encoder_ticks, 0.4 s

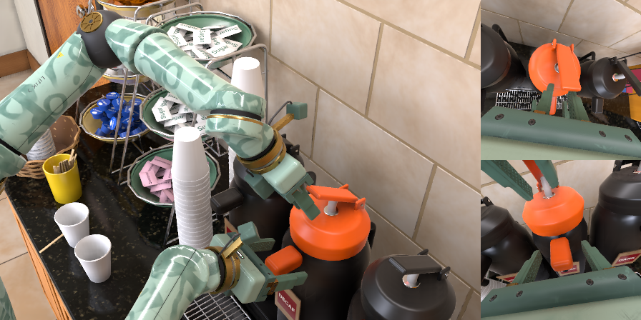R joints 85 -19 -91 61 -160 50 47, 527 292 329, 64 62 -45, 70 -72 0, 77. L joints -43 133 50 97 -111 78 64, 554 327 427, 50 14 -85, 60 -77 22, 27. Torso joints 507. Camera 566 -294 1027, -14 76 -64, 98 18 -1
3011,1837,1011,2746,225,2612,2587,77,1554,3564,2623,3146,789,2941,2771,27,507

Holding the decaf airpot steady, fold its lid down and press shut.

3044,1867,984,2814,223,2635,2634,83,1626,3560,2621,3185,808,2998,2757,56,506
